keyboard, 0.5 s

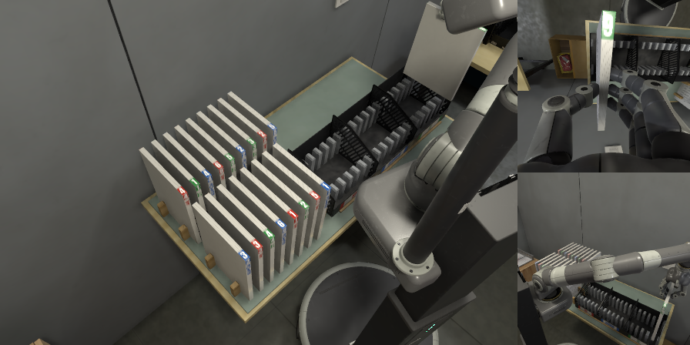R 626 825 1196, -7 100 -6, -74 -10 -67, 10, tips 0 -18 175, 30 16 178, 0 15 178, -30 15 178. Base. Camera 1261, -1 82 58, 100 2 0

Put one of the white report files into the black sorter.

> d8 f5 w7 x10
